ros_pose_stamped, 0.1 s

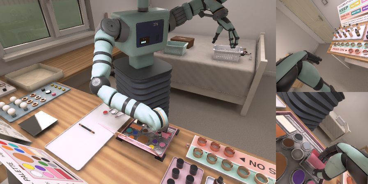R 435 -181 43, 0 0 -100, -44 90 0, 24, tips 12 22 105, 19 58 105, 5 58 105. L 418 177 411, 0 0 -100, -100 0 0, 81, tips 13 10 103, 18 -89 104, 3 -90 105. Base. Camera 863 -554 642, -73 43 -53, 53 85 -4
right_pose: {position: {x: 0.4355, y: -0.1812, z: 0.0432}, orientation: {x: 0.226, y: -0.974, z: 0.000, w: 0.000}}
right_gripper: {position: 0.0236}
right_thumb: {thumb_x: 0.0120, thumb_y: 0.0217, thumb_z: 0.1046}
right_index: {index_x: 0.0195, index_y: 0.0577, index_z: 0.1053}
right_middle: {middle_x: 0.0053, middle_y: 0.0579, middle_z: 0.1047}
left_pose: {position: {x: 0.4180, y: 0.1772, z: 0.4107}, orientation: {x: 0.707, y: -0.708, z: 0.002, w: 0.001}}
left_gripper: {position: 0.0806}
left_thumb: {thumb_x: 0.0127, thumb_y: 0.0103, thumb_z: 0.1033}
left_index: {index_x: 0.0178, index_y: -0.0890, index_z: 0.1043}
left_middle: {middle_x: 0.0034, middle_y: -0.0895, middle_z: 0.1052}
base: {forward: 0.0000, left: 0.0000, turn_left: 0.000}

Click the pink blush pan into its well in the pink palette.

right_pose: {position: {x: 0.4354, y: -0.1813, z: 0.0409}, orientation: {x: 0.226, y: -0.974, z: 0.001, w: -0.001}}
right_gripper: {position: 0.0087}
right_thumb: {thumb_x: 0.0127, thumb_y: 0.0329, thumb_z: 0.1022}
right_index: {index_x: 0.0189, index_y: 0.0520, index_z: 0.1041}
right_middle: {middle_x: 0.0051, middle_y: 0.0530, middle_z: 0.1030}
left_pose: {position: {x: 0.4181, y: 0.1771, z: 0.4106}, orientation: {x: 0.707, y: -0.708, z: 0.002, w: 0.001}}
base: {forward: 0.0000, left: -0.0002, turn_left: 0.000}
